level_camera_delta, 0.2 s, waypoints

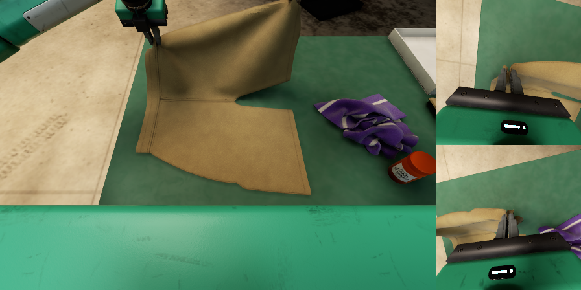R 183 242 556, 0 91 42, 100 1 -1, 4. L -182 360 555, 1 96 29, 100 -1 1, 10. Base. Head 0 60. Camera 1304, 0 87 49, 100 0 0

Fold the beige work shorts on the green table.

R500500499500500500496 L500500500500500500495 B500500500
